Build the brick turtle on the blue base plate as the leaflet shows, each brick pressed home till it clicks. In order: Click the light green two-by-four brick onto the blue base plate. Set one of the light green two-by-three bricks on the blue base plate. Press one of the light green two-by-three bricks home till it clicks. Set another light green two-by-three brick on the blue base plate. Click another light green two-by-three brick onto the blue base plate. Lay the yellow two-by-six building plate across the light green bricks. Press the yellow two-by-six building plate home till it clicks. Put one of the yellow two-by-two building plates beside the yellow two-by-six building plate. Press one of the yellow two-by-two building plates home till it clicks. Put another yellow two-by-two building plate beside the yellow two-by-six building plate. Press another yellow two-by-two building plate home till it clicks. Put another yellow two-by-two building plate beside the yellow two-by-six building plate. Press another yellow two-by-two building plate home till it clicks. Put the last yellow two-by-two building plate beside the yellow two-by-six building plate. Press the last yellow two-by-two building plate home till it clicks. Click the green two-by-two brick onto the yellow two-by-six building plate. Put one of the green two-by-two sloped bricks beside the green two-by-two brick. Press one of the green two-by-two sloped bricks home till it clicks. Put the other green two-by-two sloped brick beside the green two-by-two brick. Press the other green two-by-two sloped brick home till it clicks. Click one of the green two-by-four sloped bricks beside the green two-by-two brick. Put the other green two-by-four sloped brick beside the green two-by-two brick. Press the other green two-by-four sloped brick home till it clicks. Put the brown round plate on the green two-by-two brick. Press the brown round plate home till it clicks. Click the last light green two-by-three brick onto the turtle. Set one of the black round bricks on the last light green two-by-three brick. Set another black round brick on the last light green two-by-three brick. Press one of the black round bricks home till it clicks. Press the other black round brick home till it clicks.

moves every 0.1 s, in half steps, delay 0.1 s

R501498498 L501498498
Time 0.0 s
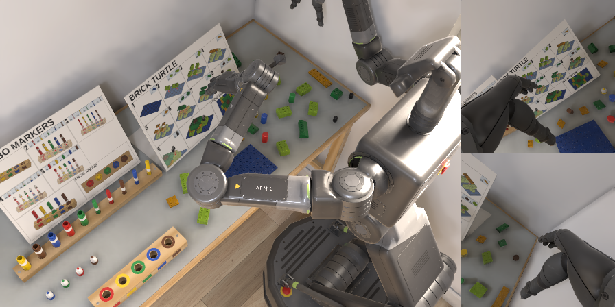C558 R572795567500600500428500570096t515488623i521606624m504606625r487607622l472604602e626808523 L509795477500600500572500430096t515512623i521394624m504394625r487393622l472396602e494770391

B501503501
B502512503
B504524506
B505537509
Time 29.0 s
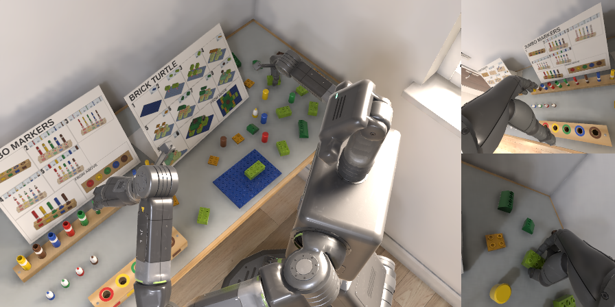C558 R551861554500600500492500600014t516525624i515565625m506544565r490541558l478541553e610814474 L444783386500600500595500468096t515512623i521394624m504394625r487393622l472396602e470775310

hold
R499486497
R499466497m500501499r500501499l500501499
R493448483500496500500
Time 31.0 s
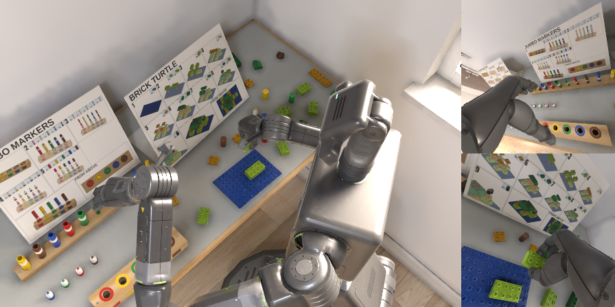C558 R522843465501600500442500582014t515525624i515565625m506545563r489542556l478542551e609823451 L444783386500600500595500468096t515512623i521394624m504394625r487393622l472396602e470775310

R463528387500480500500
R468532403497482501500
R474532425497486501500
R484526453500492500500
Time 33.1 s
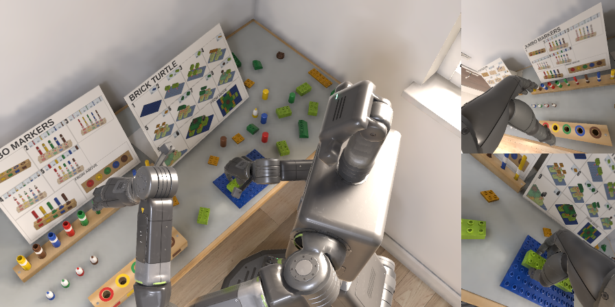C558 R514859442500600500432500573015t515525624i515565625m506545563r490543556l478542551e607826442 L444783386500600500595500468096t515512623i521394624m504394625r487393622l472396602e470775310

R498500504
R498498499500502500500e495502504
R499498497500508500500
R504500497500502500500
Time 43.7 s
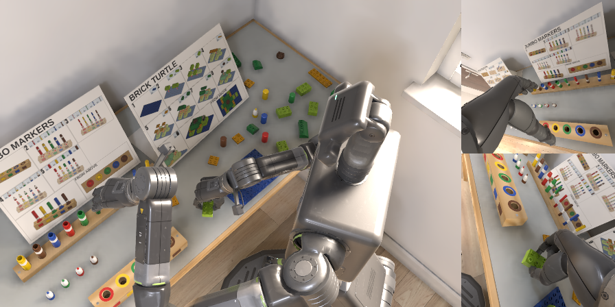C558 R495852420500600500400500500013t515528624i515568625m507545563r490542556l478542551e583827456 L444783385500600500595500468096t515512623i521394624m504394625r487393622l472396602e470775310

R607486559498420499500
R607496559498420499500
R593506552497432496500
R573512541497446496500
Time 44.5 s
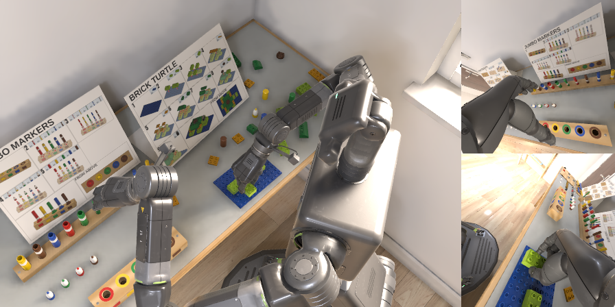C558 R524852436501600500427501431013t515528624i515568625m507545563r490543556l478542551e601792500 L444783386500600500595500468096t515512623i521394624m504394625r487393622l472396602e470775310

hold
hold
hold
R500500496
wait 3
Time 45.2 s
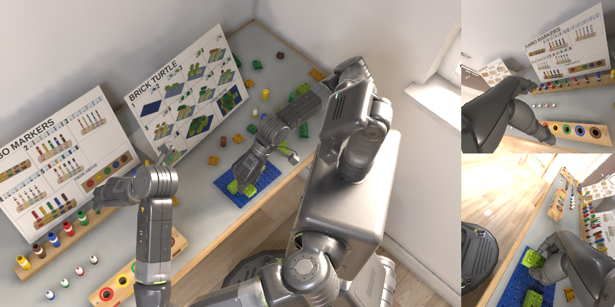C558 R524852436501600500427501432013t515528624i515568625m506545563r490543556l478542551e601793500 L444783386500600500595500468096t515512623i521394624m504394625r487393622l472396602e470775310

R498498499500498500500e504508493
Re517524477
Re527540462
Re533546452
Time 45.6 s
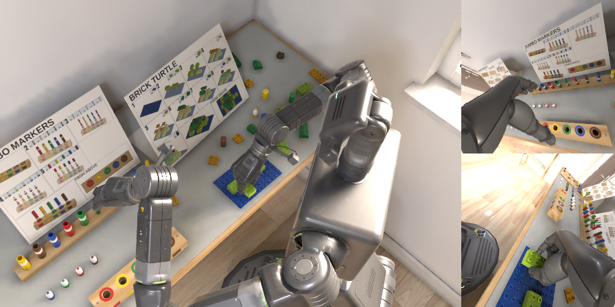C558 R524852436501600499428500431013t515528624i515568625m507545563r490543556l478542551e604797496 L444783386500600500595500468096t515512623i521394624m504394625r487393622l472396602e470775310

Re531548446
R501498498e530548439
Re527550433
Re520538442
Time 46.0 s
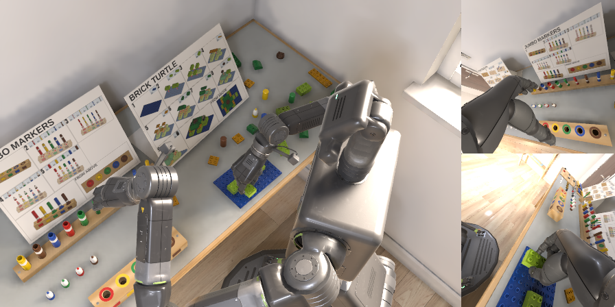C558 R524852436501600499428500431013t515528624i515568625m507545563r490543556l478542551e610807484 L444783386500600500595500468096t515512623i521394624m504394625r487393622l472396602e470775310

hold
hold
hold
hold
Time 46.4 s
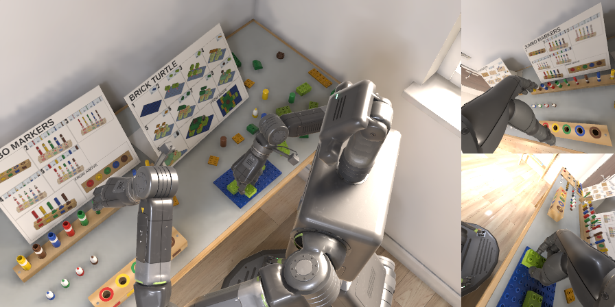C558 R524852436501600499428501431013t515528624i515568625m507545563r490543556l478542551e611809480 L444783386500600500595500468096t515512623i521394624m504394625r487393622l472396602e470775310

hold
R500518500500502500500
R499536502502502501500
R499536502
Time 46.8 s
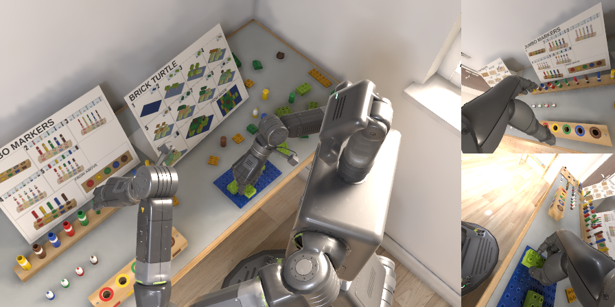C558 R524855436501600500427501432013t515528624i515568625m507545563r490543556l478542551e612809479 L444783386500600500595500468096t515512623i521394624m504394625r487393622l472396602e470775310

R498520504
R499510502
R500508500
R497504496500498500500
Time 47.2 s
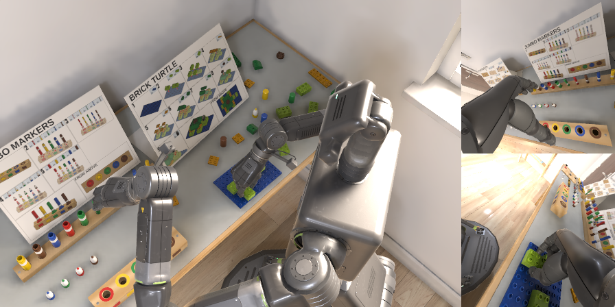C558 R524859436501600500427501432013t515528624i515568625m507545563r490543556l478542551e612810478 L444783386500600500595500468096t515512623i521394624m504394625r487393622l472396602e470775310

R496502498500496500500
R498500499500502500500
R503500504500508500500
R504500505500502500500
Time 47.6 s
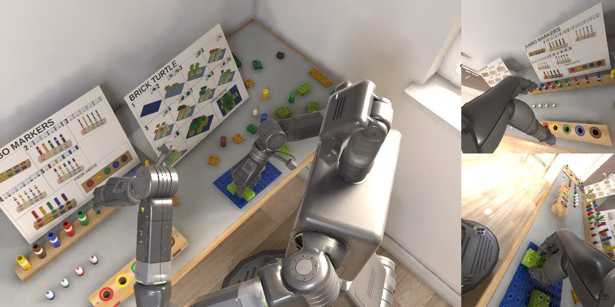C558 R523859436501600500426501433013t515528624i515568625m507545563r490543556l478542551e612810478 L444783386500600500595500468096t515512623i521394624m504394625r487393622l472396602e470775310

R504500505500494500500
R500500500
R497502496500502500500
R497510496
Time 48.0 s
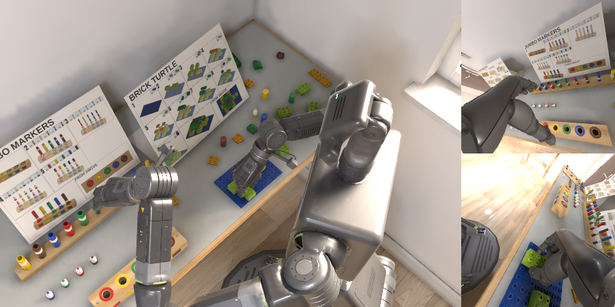C558 R524859437501600500428501431013t515528624i515568625m507545563r490543556l478542551e612809479 L444783386500600500595500468096t515512623i521394624m504394625r487393622l472396602e470775310

R500520496
R501528498
R499530497
R501530498
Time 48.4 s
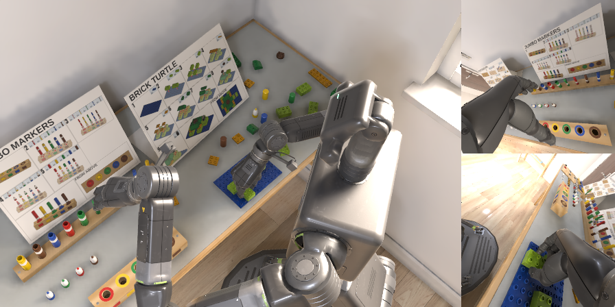C558 R523860436500600500427500432014t515527624i515567625m506545563r490543556l478542551e612810478 L445782386500600500595500467096t515512623i521394624m504394625r487393622l472396602e470775310

R501528498e505510487
R500514500499502497500
R498502499499504497500
R498498499
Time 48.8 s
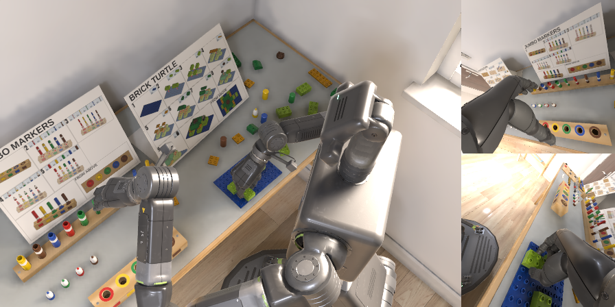C558 R523860436501600501426501432014t514527624i515567625m507545563r490543556l478542551e612811477 L444783386500600500595500468096t515512623i521394624m504394625r487393622l472396602e470775310

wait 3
Rt502516496i502486496
R499498497t501500500i500499500
Rt500499500i500501500
Rt500499500i500501500
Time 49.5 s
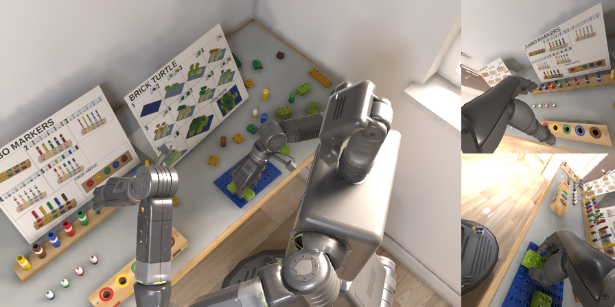C558 R523860436501600500426501433016t514525624i515568625m507545563r490543556l478542551e612811477 L444782386500600500595500468096t515512623i521394624m504394625r487393622l472396602e470775310

R500498500t500499500i500502500
Rt500498500i500502500
Rt501494500i500506500m500499504r500500503l500499503
Rt501495500m500499506r500499504
Ri500503500m500500507r500498507l501498506
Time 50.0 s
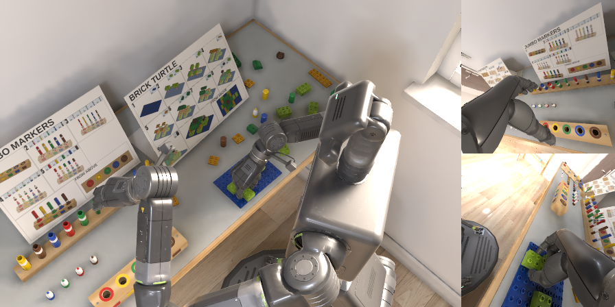C558 R523860436501600500426501433024t515520624i515574625m507544566r490542558l478541553e612811477 L444783386500600500595500468096t515512623i521394624m504394625r487393622l472396602e470775310

R500486500t500496500i500503500m500500506l501499503
R502462501t500496500i500504500m500500505r500501504l501498503
R515446519500506500500m500499504r500500502l501499503
R537446549500516500500r500500502
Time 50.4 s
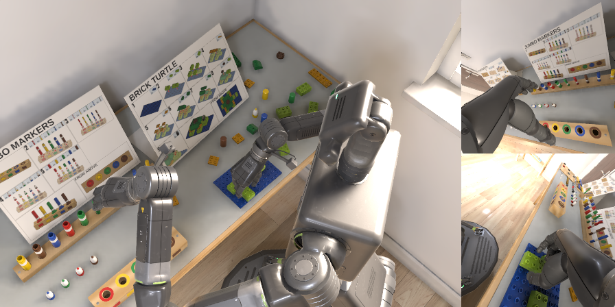C558 R524854437501600500425501434030t515516624i515578625m506544573r490542564l479539557e613809479 L444783386500600500595500468096t515512623i521394624m504394625r487393622l472396602e470775310

R559458577500526500500r500499502l500500502e585418527
R570472594499528502500e601400518
R575484601499530502500e604394501
R576494604502530501500e595402483
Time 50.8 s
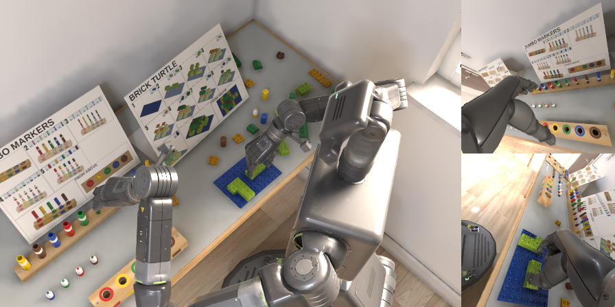C558 R537847455500600499414500449031t515515624i515578625m506543574r490541566l479539559e632790483 L444783386500600500595500468096t515512623i521394624m504394625r487393622l472396602e470775310

R574502603503530499500e586432453
R571510597503528499500e573480419
R560514582501524498500e554518404
R550518568501520498500e531538408
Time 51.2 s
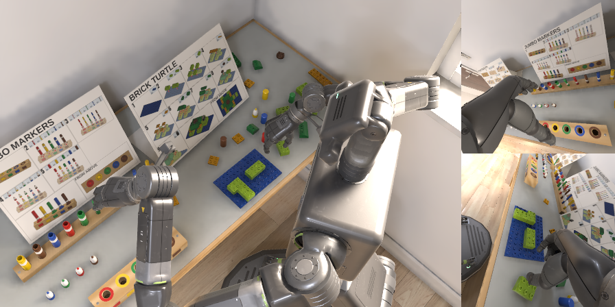C558 R551849474500600500406500466031t515515624i515578625m506543574r490541566l479539559e646783470 L444783386500600500595500468096t515512623i521394624m504394625r487393622l472396602e470775310

R531516544500514500500e512534436
R514510521e505520466
hold
hold
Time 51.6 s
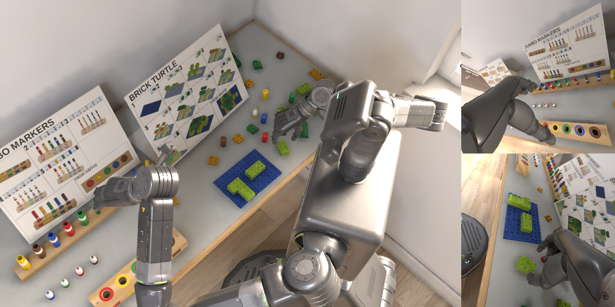C558 R555851480499600499404499472031t515515624i515578625m506543574r490541566l479539559e648788462 L444782386500600500595500468096t515512623i521394624m504394625r487393622l472396602e470775310

hold
hold
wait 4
R498528499t500505500i500495500e490532476
R500556500e484548466
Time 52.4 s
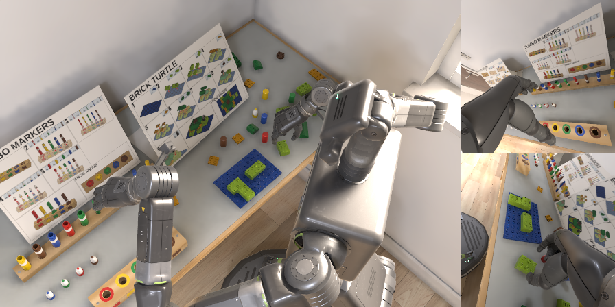C558 R555852480500600500404500472030t515516624i515578625m506543574r490541566l479539559e647789461 L444782386500600500595500468096t515512623i521394624m504394625r487393622l472396602e470775310

R498558499t500505500
R500536500t500504500i500496500
R498514499t500504500i500496500
Rt500504500i500496500
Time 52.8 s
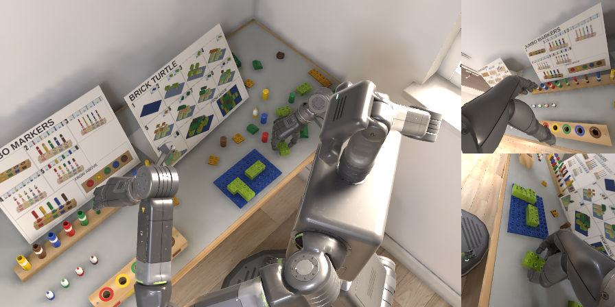C558 R555861480500600500404500472021t515522624i515572625m507543574r490541566l479539559e645795457 L444782386500600500595500468096t515512623i521394624m504394625r487393622l472396602e470775310

Rt500504500i500496500
Rt500504500i500496500
Rt500505500i500496500
Rt500505499
Rt501516496i502485496m500500498r500500498l500501499
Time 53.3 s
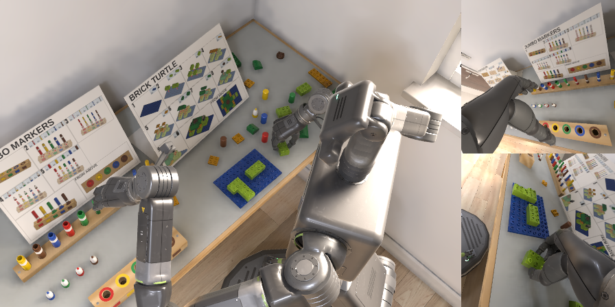C558 R555861480500600500404500472016t515525625i515569625m507543574r490541566l479539559e645795457 L444782386500600500595500468096t515512623i521394624m504394625r487393622l472396602e470775310

Rt502527490i504474490m500500497r500500497l501500497
Rt503529489i505470488m500500497
Rt503530488i505470488m500500497r500500497l501501497
Rt503530489m500500497r500500497l501501498
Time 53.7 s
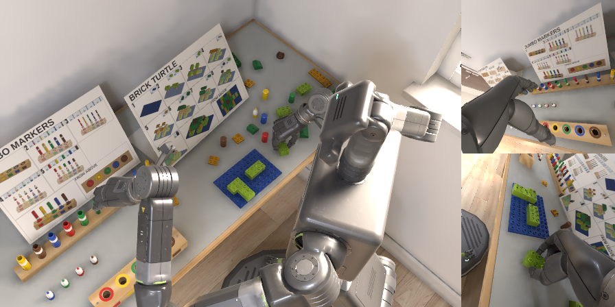C558 R555861480500600500404500472013t515527624i515568625m507543571r490541563l479539556e645795457 L444782386500600500595500468096t515512623i521394624m504394625r487393622l472396602e470775310

Rm500500497l500500498
Rm500500497r500500497l500500498
hold
Rm500500497r499501497l500501498
